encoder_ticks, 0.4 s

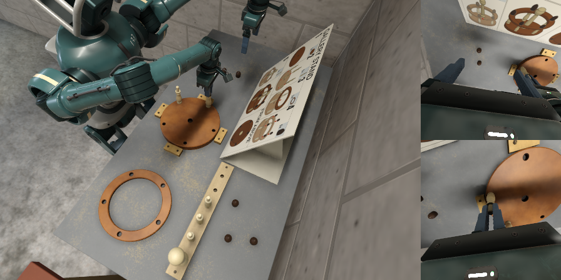R joints 119 -12 -110 81 -56 72 -98, 371 134 115, 0 0 -100, 1 -100 0, 10. L joints 122 57 -99 91 -72 108 -144, 449 329 250, -1 0 -100, 0 -100 0, 110. Torso joints 420. Base. Camera 637 -426 820, -20 45 -87, 90 44 2
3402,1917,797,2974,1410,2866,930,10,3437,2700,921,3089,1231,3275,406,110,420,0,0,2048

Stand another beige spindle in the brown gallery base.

3405,1916,795,2974,1414,2864,925,25,3438,2699,921,3088,1231,3276,406,110,420,0,0,2048
